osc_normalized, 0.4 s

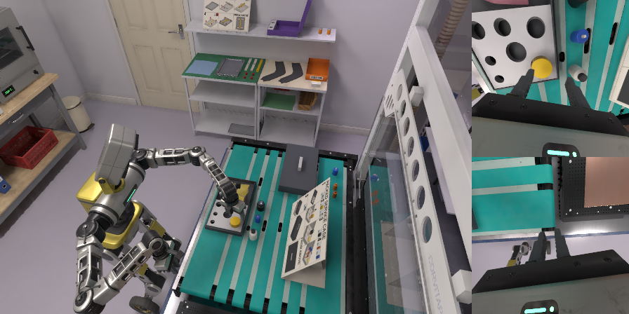R 426 -239 182, 26 0 -97, 17 -98 5, 18. L 585 110 111, 14 3 -99, 94 -33 13, 62. Base. Camera 848 -677 1370, -21 67 -71, 96 27 -4

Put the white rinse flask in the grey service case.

[0.000, 0.000, 0.000, 0.000, 0.000, 0.000, 0.68, 0.178, -0.067, 0.036, 0.184, -0.225, -0.542, -0.13, 0.000, 0.000, 0.000]
